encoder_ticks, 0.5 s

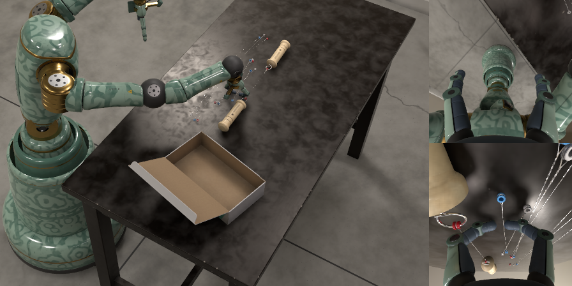R joints 96 14 -55 32 67 -86 -127, 633 -148 0, 21 21 -95, -76 65 -2, 8, tips 0 -10 84, 0 9 84. L joints 128 17 -71 94 -63 113 -3, 358 -1 208, 0 0 -100, 0 -100 0, 83, tips 0 50 96, 0 -49 97. Torso joints 152. Camera 150 -1527 1477, 19 62 -76, 97 -25 3
3143,2211,1421,2407,2811,1074,605,8,0,-10,84,0,9,84,3503,2241,1245,3117,1335,3333,2011,83,0,50,96,0,-49,97,152

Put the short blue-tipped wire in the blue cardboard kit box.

3142,2204,1422,2389,2812,1079,596,10,0,-11,85,0,10,85,3503,2241,1245,3116,1334,3333,2010,83,0,50,96,0,-49,97,152
